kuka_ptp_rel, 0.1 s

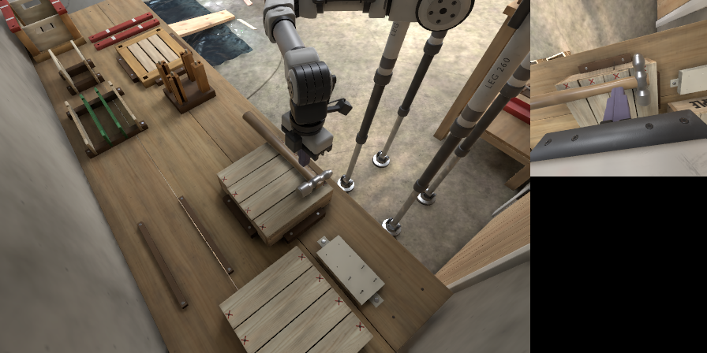R joints 57 86 -86 122 -92 95 -115, 648 29 118, 0 0 -100, -1 100 0, 0. Torso joints 652. Base. Camera 932 329 686, -27 -47 -84, -81 59 -7

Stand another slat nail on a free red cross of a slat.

PTP_REL {A1 1.29, A2 -0.11, A3 -0.16, A4 2.52, A5 0.06, A6 -0.02, A7 1.23}
GRIP(13.0)
